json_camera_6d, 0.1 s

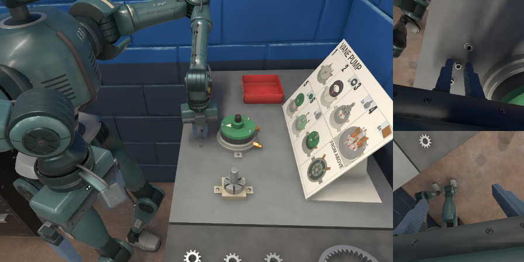R -158 147 440, 6 75 66, -37 63 -69, 110. L 13 14 923, 5 76 65, 99 -10 4, 20. Base. Camera 636, -6 -75 -66
{"right": {"position": [-0.158, 0.147, 0.440], "rotation": [0.928, 0.202, -0.311, -0.367, 0.627, -0.687], "gripper": 0.110}, "left": {"position": [0.013, 0.014, 0.923], "rotation": [-0.095, -0.647, 0.756, 0.994, -0.101, 0.038], "gripper": 0.020}, "base": [0.000, 0.000, 0.000]}

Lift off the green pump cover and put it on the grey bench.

{"right": {"position": [-0.158, 0.147, 0.440], "rotation": [0.928, 0.202, -0.312, -0.367, 0.627, -0.687], "gripper": 0.110}, "left": {"position": [0.013, -0.009, 0.903], "rotation": [-0.095, -0.647, 0.756, 0.994, -0.102, 0.038], "gripper": 0.020}, "base": [0.000, 0.000, 0.000]}
